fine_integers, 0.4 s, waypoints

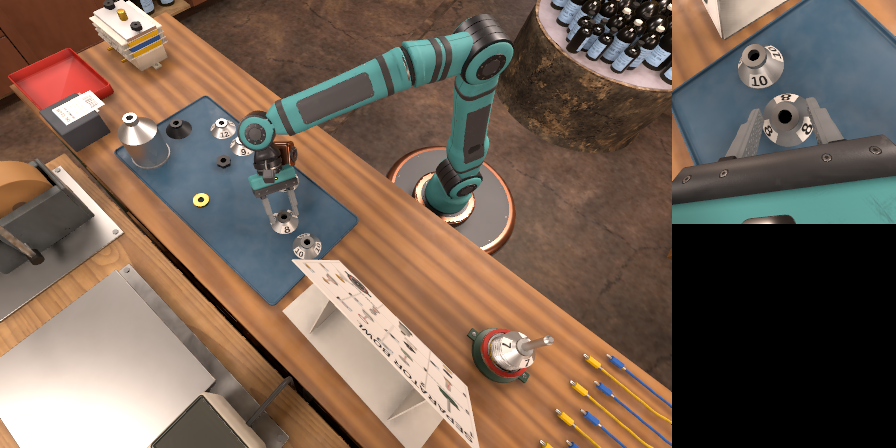R 777 -47 43, 8 64 -76, 99 -12 0, 54. Base. Camera 961 377 874, -31 -35 -88, -84 53 8
77720,-4705,4326,-19350,-17138,-7139,5438,0,0,0

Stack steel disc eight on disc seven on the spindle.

77724,-4653,4298,-19347,-17130,-7136,1438,-4,-14,1
